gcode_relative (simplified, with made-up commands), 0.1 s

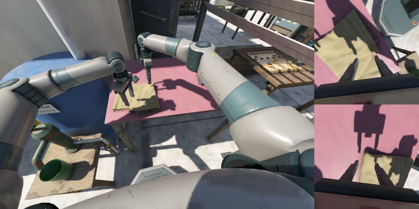R 751 -87 71, -12 0 -99, -99 2 12, 64. L 584 63 70, 3 -2 -100, -88 48 -4, 64. Base. Head -12 52. Camera 130 -16 574, 60 -13 -79, -21 -98 0

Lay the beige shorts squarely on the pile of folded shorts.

T2 G91 G1 X15.4 Y6.6 Z3.4 A0.0 B0.3 C2.2 S64.0
